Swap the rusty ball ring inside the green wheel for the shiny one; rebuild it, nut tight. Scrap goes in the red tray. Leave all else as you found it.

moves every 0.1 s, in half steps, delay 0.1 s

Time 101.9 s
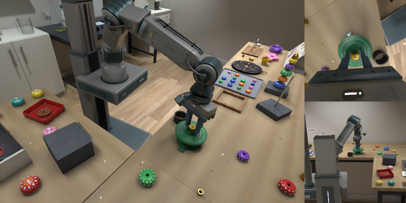C537 R543617366499600500435500576037e474534416

R500500498500384500500
R500500500500384500500e476520476
R500500502500386500500
R500502500500386502500
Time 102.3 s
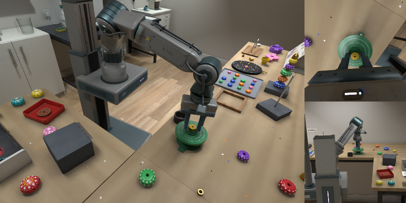C537 R543617366500600500400500505037e471537411

R500500500500384502500
R500500502500384502500e483526479
R500500500502392500500
R498500500502430500500
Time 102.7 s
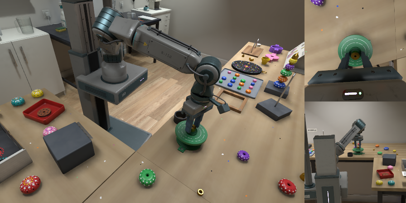C537 R543617366499600500428499431037e467542407

R500500500500472500500
hold
hold
R500500500500502500463
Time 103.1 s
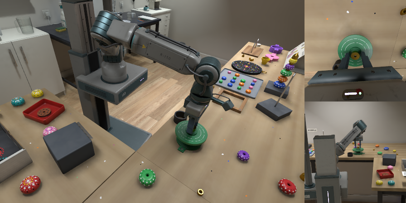C537 R543617366500600500444500417037e466544406

hold
R500498500500500500500
hold
R500498500500508500500
R500498500500546500500
